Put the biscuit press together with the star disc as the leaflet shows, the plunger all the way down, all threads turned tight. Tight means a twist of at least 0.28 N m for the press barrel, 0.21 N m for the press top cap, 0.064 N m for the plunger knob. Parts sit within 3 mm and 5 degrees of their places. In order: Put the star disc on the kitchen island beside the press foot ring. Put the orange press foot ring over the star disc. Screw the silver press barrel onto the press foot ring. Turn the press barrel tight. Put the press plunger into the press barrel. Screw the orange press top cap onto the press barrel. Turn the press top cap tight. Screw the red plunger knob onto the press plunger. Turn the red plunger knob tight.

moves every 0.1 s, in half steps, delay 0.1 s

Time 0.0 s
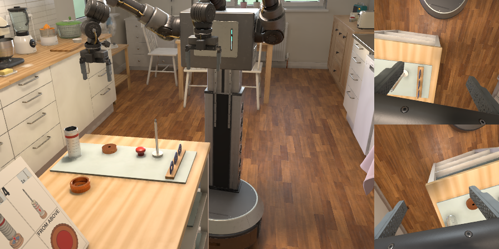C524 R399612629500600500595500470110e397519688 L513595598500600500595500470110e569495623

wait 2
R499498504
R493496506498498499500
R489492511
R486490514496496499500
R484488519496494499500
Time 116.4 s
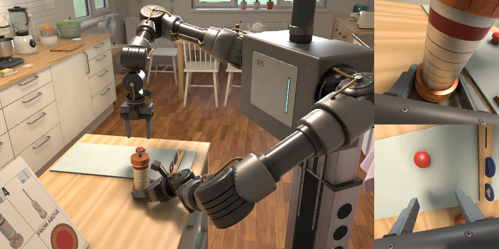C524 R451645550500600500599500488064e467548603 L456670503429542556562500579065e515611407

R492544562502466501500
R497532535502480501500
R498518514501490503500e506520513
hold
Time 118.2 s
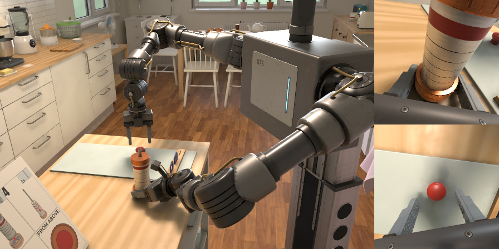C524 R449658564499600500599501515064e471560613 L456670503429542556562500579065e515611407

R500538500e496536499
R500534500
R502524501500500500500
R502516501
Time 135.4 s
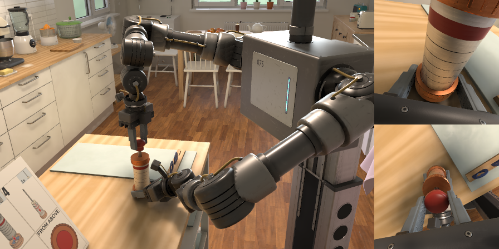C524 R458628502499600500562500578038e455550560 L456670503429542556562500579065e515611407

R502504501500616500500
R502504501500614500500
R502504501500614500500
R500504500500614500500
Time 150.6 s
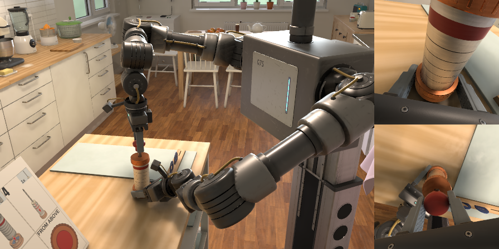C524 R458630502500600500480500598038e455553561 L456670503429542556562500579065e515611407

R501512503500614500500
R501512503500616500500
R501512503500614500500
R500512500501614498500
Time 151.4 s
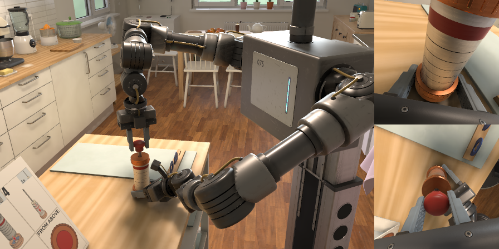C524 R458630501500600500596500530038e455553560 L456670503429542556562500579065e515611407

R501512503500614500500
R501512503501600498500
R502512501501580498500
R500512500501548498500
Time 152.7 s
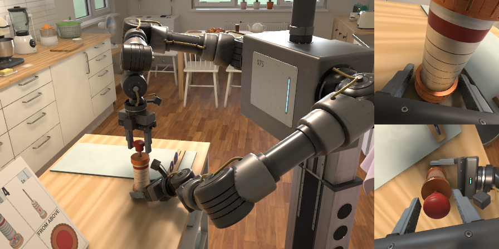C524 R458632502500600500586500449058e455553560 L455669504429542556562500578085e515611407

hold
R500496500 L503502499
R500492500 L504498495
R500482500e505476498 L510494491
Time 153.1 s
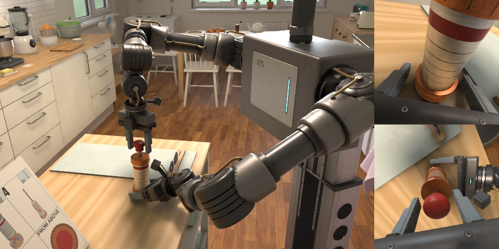C524 R458632502500600500586500449058e455553561 L456669503429542556562500579088e515611407

R500470500e511454500 L517488485
R501456498e516436498 L525482480
R503444499e522424498 L534476475
R503436499e528414500 L540472471
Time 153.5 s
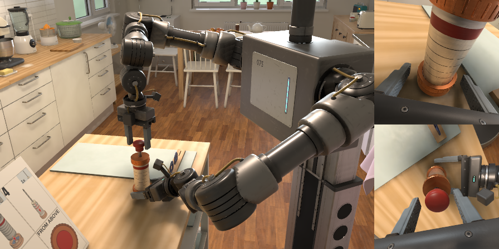C524 R458627502500600500586500449058e456546561 L458668501429542556562500579088e516610404

R500434500e534410501 L542468465
R500434500e537414500 L545464464
R500440500e535428499 L547458463
R500450500e528448500 L547456463
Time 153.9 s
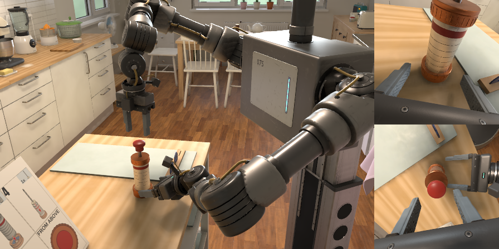C524 R458615502500600500586500449058e462529561 L466662495429542556562500579088e518607395

R500464500e520466499 L545458464
R500478500e513476499 L538466470
R500490500 L526476478
L518484488
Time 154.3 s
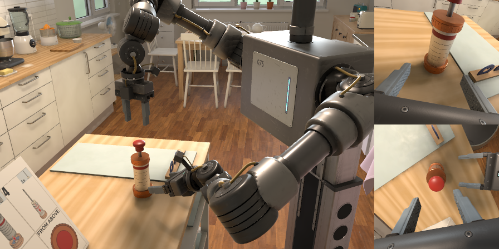C524 R458607502500600500586500449058e467521561 L475654488429542556562500579088e522603386

hold
hold
L500500500
hold
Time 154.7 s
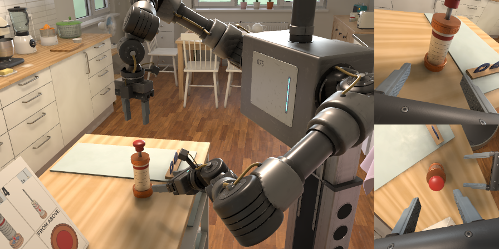C524 R458607502500600500586500449058e467521561 L477652486429542556562500579088e523602384

hold
hold
hold
hold
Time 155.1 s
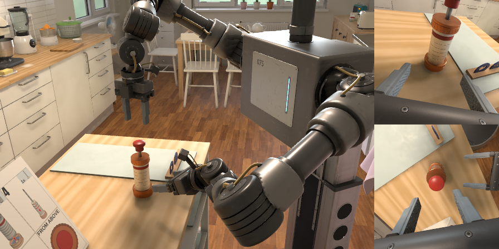C524 R458607502500600500586500449058e467521561 L477652486429542556562500579088e523602384

hold
hold
hold
hold
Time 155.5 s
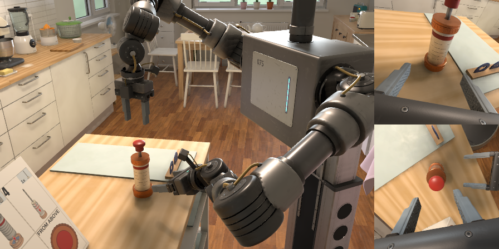C524 R458607502500600500586500449058e467521561 L477652486429542556562500579088e523602384

done
